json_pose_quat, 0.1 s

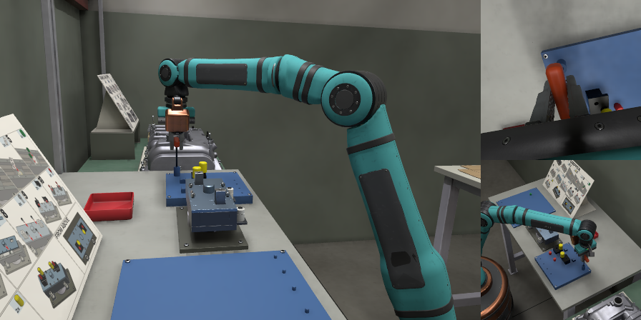R 731 -402 1001, 0 0 -100, -96 -27 0, 17. Camera 450 753 1241, 7 -97 -23, -100 -8 3
{"arm": {"position": [0.731, -0.402, 1.001], "rotation": [0.000, 0.797, -0.604, 0.000], "gripper": 0.017}}

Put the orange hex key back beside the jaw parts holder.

{"arm": {"position": [0.731, -0.402, 0.999], "rotation": [0.000, 0.797, -0.604, 0.001], "gripper": 0.000}}
